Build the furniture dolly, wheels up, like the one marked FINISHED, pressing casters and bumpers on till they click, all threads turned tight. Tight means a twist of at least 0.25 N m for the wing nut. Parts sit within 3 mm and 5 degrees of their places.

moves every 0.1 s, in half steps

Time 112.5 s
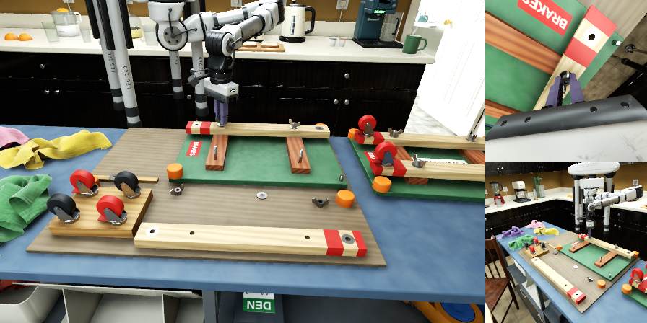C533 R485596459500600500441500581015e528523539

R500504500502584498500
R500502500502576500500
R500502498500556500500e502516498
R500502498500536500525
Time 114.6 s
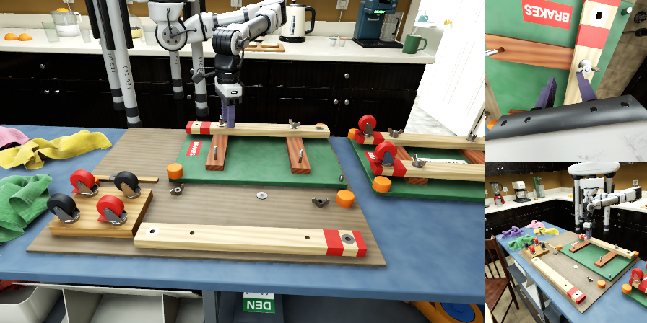C533 R491593450500600501467499594040e529524532

R461500490500482500500
R467500501500482502500
R479500517500480502500
R487500528500478500500
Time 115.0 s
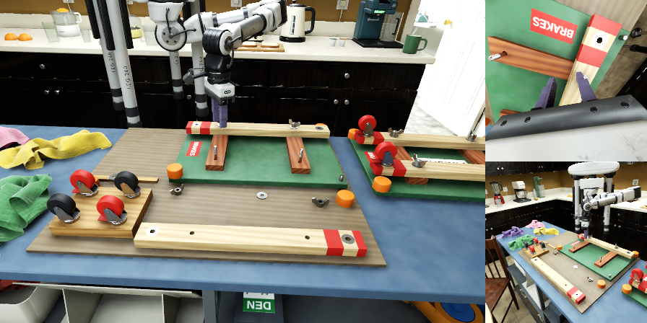C533 R484593451499600500453499588039e529523528

R497502532500480500500
R507502534500480500500
R525502533500480500500
R541500531502482500500
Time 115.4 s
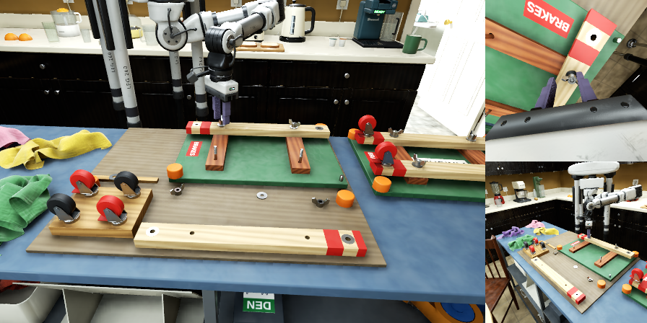C533 R485593456499600500442500581040e528522536

R543500521502482500500
R536500504500482500500
R528500488500482498500
R524500480502480498500
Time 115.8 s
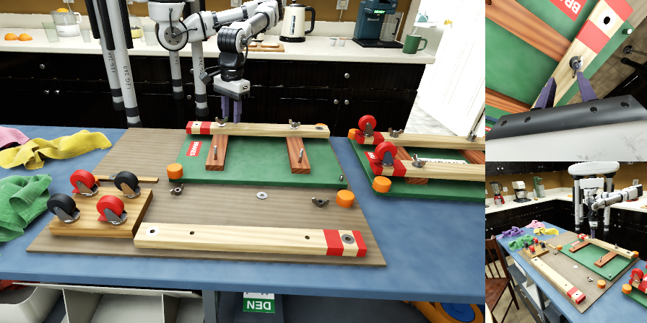C533 R493593458499600501430499571040e527522541

R511500471500480498500
R497500469500480498500
R483500469500480498500
R474500471498480500500
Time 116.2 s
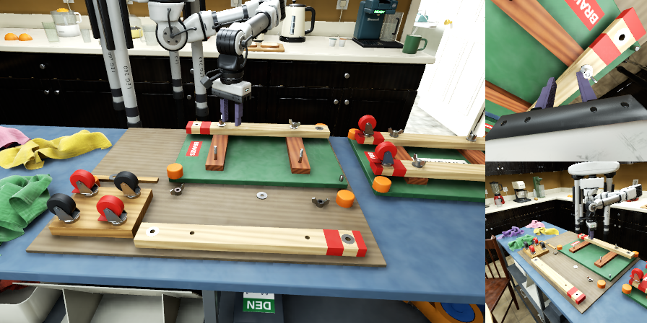C533 R492593452500600502420499560040e528521534

R468500485498480500500
R469500503498480500500
R477500518500482500500
R481502527500482502500
